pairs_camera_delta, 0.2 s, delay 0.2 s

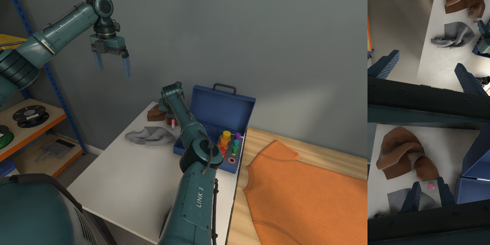R -50 -39 841, -3 32 95, 100 5 1, 33. L -265 -198 678, -5 77 64, 93 26 -24, 110. Base. Camera 605, 5 -77 -64

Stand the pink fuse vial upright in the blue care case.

R: position x=+0 y=+14 z=+14 | L: position x=+0 y=+0 z=+0 | base forward=+0 left=+0 turn_left=+0.0
